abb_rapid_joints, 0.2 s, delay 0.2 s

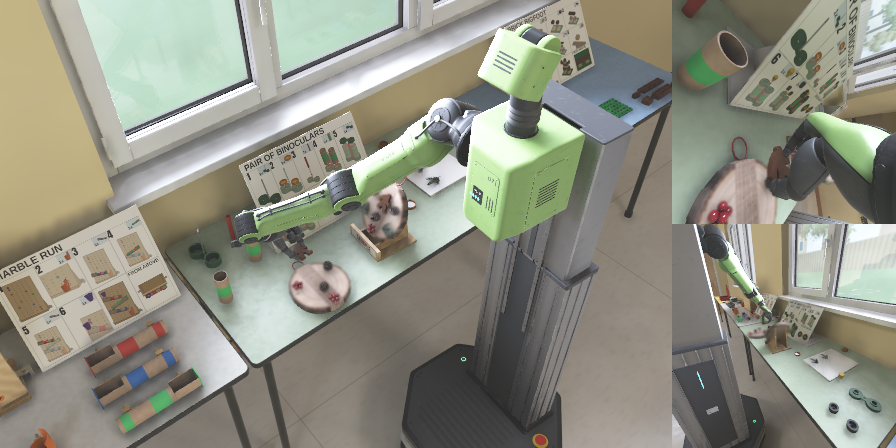R joints 34 31 35 -114 96, 357 -473 105, -36 41 -84, -72 -70 -3, 23, tips 14 20 124, 15 71 125, 7 45 63, -10 43 56. Torso joints 782. Base. Camera 893 720 1480, -35 -62 -70, -84 54 -6
MoveAbsJ [34.3,30.6,34.6,-113.9,96.3], vmax, fine, tool0;
g_MoveTo 22.8;
Set_thumb [14.2,20.4,124.0];
Set_index [14.8,71.2,125.1];
Set_middle [6.6,45.3,63.0];
Set_ring [-10.1,42.8,55.7];
Set_torso [782.4];
Set_base [0.0,0.0,0.0];

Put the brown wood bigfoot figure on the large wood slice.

MoveAbsJ [37.2,26.9,25.0,-114.0,101.7], vmax, fine, tool0;
g_MoveTo 7.8;
Set_thumb [15.0,29.4,122.3];
Set_index [16.6,63.3,124.0];
Set_middle [6.6,45.5,62.7];
Set_ring [-10.1,42.9,56.3];
